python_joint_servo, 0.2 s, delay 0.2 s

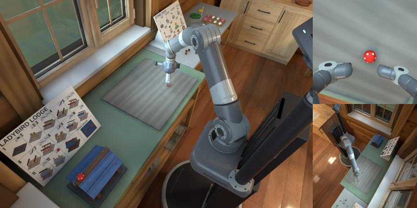R joints 29 41 -9 92 -7 54 12, 547 -356 69, 1 -3 -100, 39 -92 3, 39, tips 0 -32 158, 30 125 157, 0 30 160, -30 124 157. Torso joints 729. Base. Camera 104 614 1025, 31 -58 -75, -85 -52 4
arm.servo_j([0.506, 0.712, -0.163, 1.610, -0.125, 0.942, 0.203])
arm.gripper.move(0.039)
arm.move_thumb(0.000, -0.032, 0.158)
arm.move_index(0.030, 0.125, 0.157)
arm.move_middle(0.000, 0.030, 0.160)
arm.move_ring(-0.030, 0.124, 0.157)
torso.move(0.729)
base.move(0.000, 0.000, 0.000)

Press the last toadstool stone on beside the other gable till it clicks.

arm.servo_j([0.522, 0.746, -0.166, 1.583, -0.116, 0.922, 0.200])
